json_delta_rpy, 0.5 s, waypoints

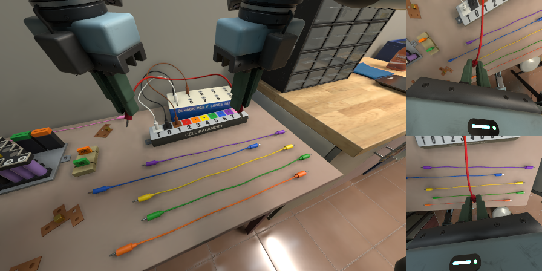R 466 -103 1028, 8 3 -100, 41 -91 1, 11. L 463 101 1034, 9 -4 -100, -41 -91 0, 11. Base. Camera 237 -8 1169, 71 -8 -70, -10 -99 0

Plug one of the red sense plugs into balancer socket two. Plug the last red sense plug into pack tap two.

{"right": {"position": {"x": 177.0, "y": 25.0, "z": -17.0}, "rotation": {"roll": 11.6, "pitch": -20.0, "yaw": 8.4}, "grip": 0.00}, "left": {"position": {"x": 90.7, "y": -52.5, "z": -21.3}, "rotation": {"roll": -8.9, "pitch": -21.2, "yaw": 8.1}, "grip": 0.00}}
